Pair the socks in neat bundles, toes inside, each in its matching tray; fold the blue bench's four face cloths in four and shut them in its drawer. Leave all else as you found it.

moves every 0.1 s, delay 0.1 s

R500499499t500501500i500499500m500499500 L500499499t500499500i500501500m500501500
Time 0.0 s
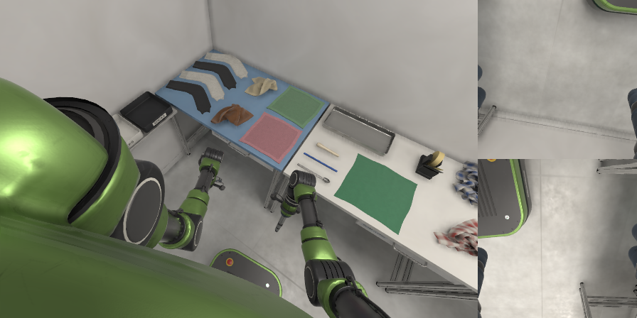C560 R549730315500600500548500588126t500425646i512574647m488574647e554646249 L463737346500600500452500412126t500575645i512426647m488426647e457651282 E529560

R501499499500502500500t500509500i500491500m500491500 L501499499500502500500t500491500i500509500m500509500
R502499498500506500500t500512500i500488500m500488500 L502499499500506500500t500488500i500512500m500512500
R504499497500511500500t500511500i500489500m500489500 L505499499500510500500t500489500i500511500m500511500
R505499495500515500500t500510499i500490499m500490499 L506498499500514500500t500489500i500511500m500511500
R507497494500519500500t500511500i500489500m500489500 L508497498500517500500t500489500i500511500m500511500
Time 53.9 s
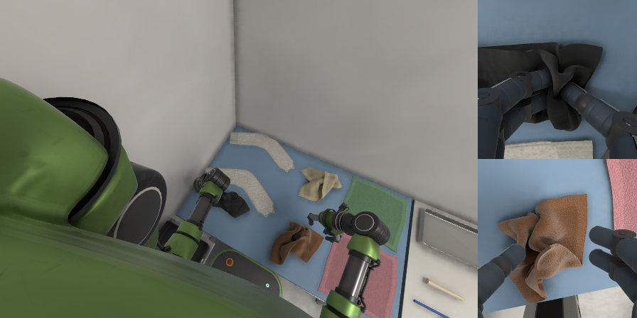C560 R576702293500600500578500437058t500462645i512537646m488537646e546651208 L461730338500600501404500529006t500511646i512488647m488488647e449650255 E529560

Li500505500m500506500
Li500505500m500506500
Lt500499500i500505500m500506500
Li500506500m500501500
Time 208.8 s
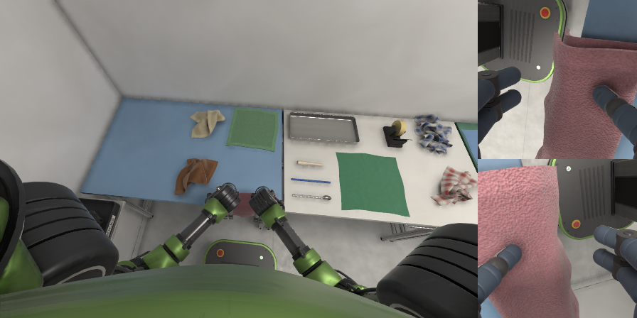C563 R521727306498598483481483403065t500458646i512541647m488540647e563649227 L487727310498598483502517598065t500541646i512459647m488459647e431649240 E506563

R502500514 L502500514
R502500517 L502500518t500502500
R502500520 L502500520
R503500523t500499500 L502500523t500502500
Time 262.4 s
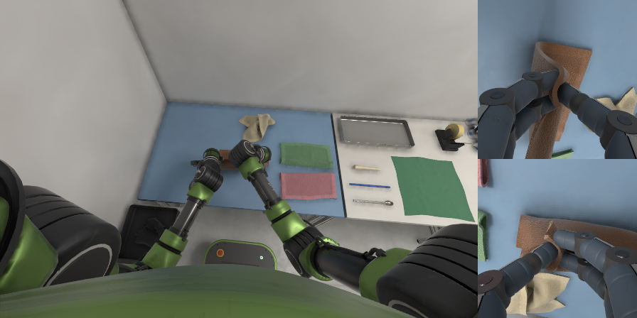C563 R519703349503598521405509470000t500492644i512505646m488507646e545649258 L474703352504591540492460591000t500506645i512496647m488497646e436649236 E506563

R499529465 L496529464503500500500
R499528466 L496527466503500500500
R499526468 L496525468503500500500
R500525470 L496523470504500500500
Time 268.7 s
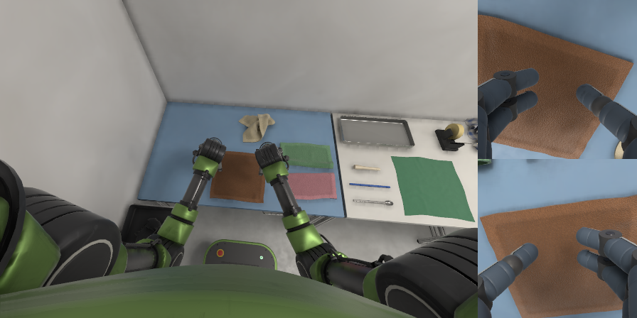C563 R526704348500600500483500401035t500474645i512525646m488525647e551650249 L474704353500600500489500599034t500526645i512475646m488475646e445651255 E506563

R497527498 L499527498500505500500
R496537497500498500500 L498537497500506500500
R496537497501498500500 L498538497501506500500
R497535497501497500500 L497535498501507500500
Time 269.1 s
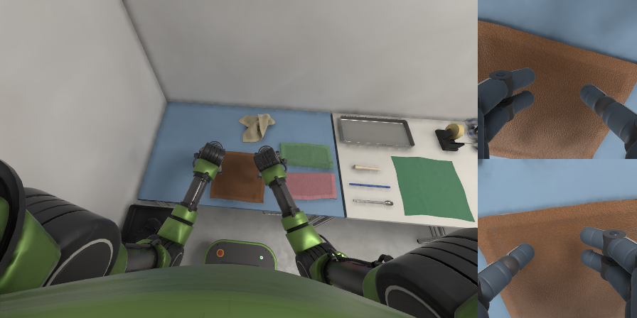C563 R525713348501600499485499401042t500470645i512529646m488529647e551650249 L474713353500600500494500600041t500530645i512471646m488471646e445651255 E506563

R497531497 L498531498500507500500
R498527498500498500500 L499526498500507500500
R498522499500498500500 L499522499500506500500
R499518499 L499518499500505500500
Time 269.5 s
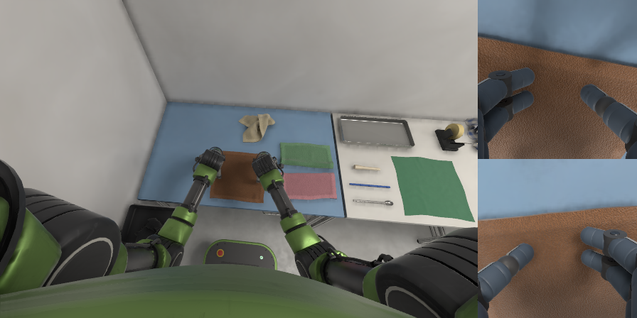C563 R524723347501600500487500401042t500470645i512529646m488529647e551650250 L473723353500600500501500600042t500530645i512471647m488471646e445651255 E506563

R500514499 L500515499
R500512498 L500512499
R500510499 L500510499
R500508499 L500507499
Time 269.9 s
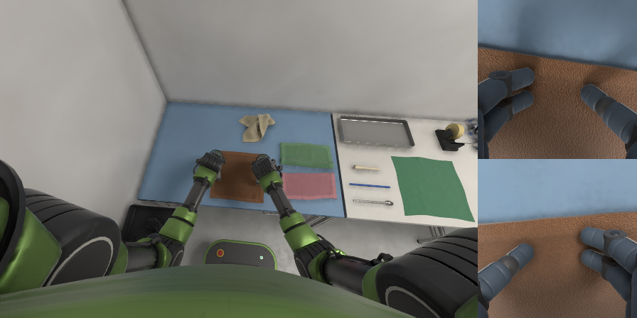C563 R524728347501600500488500401042t500470645i512529646m488529647e551650251 L473728353500600500505500600042t500530645i512471646m488471646e445651256 E506563

R500505499 L500505499
hold
hold
Ri500500501
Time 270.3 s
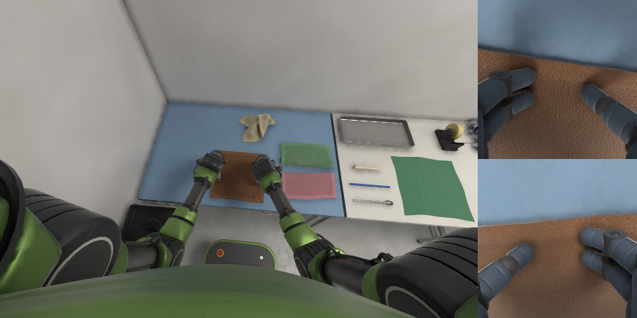C563 R524729348501600500488500401042t500470645i512529646m488529646e550650252 L473729353500600500505500600042t500530645i512471646m488471646e445651257 E506563

hold
Li500500501
Rt500501501
Rt500504500i500495500m500496500 Lt500495500i500504500m500504500
Li500505500
Rt500505500m500496500 Lm500504500
Rt500505500i500495500m500496500 Lt500495500i500504500m500504500
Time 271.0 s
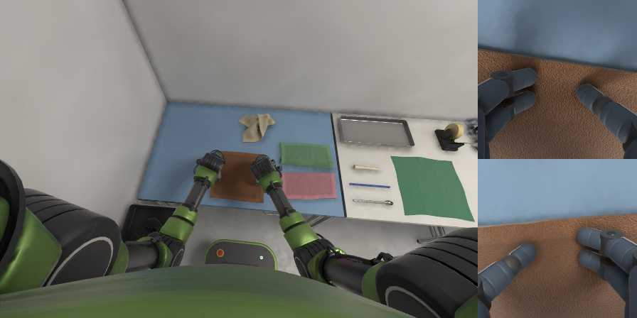C563 R524729348501600500488500401037t500472645i512526646m488527646e550650252 L473729353500600500505500600036t500526645i512474646m488473646e445651257 E506563

Rm500496500 Li500504500m500504500
Rt500505500i500496500m500496500 Lt500496500i500504500m500504500
Rt500505500i500496500m500496500 Lt500496500i500504500m500504500
Ri500496500m500496500 Lt500496500i500504500m500504500
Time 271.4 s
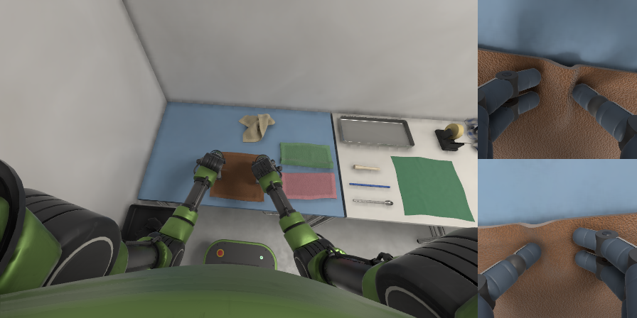C563 R524729348501600500488500401028t500477645i512522646m488523646e550650252 L473729353500600500505500600028t500522645i512477646m488477646e445651257 E506563

Rt500504500 Lt500496500i500504500
Rt500504501i500496501m500497501 Lt500496501i500504501m500504501
Rt500504500m500497501 Lt500496501
Rt500505500i500496501m500497501 Lt500496500i500504500m500504500
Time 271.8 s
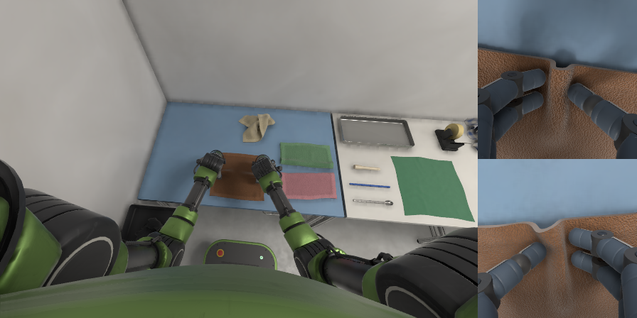C563 R524729348501600500488500401020t500482646i512518646m488519646e550650252 L473729353500600500505500600019t500518646i512481646m488481646e445651257 E506563

Rt500505500i500495500m500496500 L499503498t500494500i500505500m500505500
Rt500505500i500495500m500495500 Lt500494500i500505500m500505500
Rt500505500i500495500 Lt500495500i500504500m500504500
Rt500505500i500495500m500496500 Lt500494500i500505500m500505500
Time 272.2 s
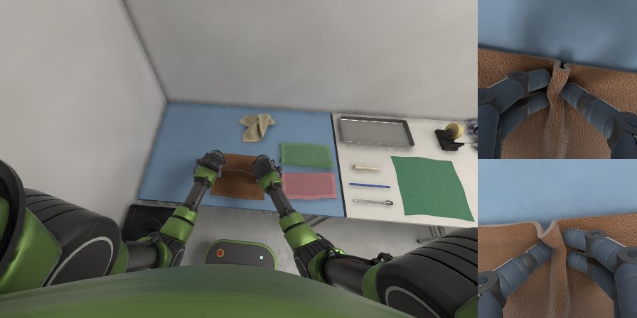C563 R524729348501600500488500401010t500487645i512513646m488515646e550650252 L473729353500600500505500600010t500512646i512485647m488485646e445651257 E506563

Rt500505500i500495500m500496500 Lt500499499m500505500
Rt500503500i500495500m500496500 Li500502500m500505500
Rt500500499i500499499m500496500 Li500501500m500505500
Rm500495500 Lm500506500
Ri500501500 Lt500499500m500506500
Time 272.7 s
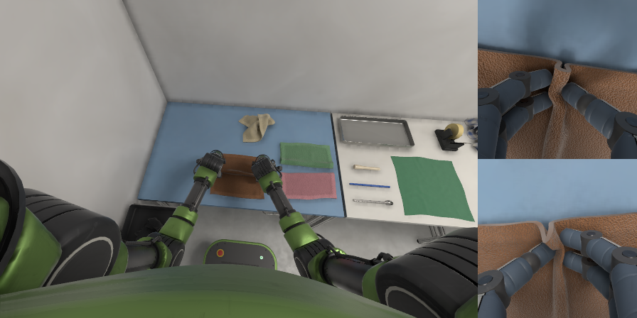C563 R524729348501600500488500401004t500489646i512511647m488511646e550650252 L473729353500600500505500600008t500513646i512487647m488490647e445651257 E506563

Rm500495500 Lm500506500
Rt500504498i500497499m500497498 Lt500493497i500505498m500506497
Rt500517492i500488495m500488494 Lt500481491i500515494m500515493
Rt500527484i500480490m500480489 Lt500471483i500523489m500522487
R501502499500500500500t500529482i500478489m500477488 Lt500469481i500525488m500524486
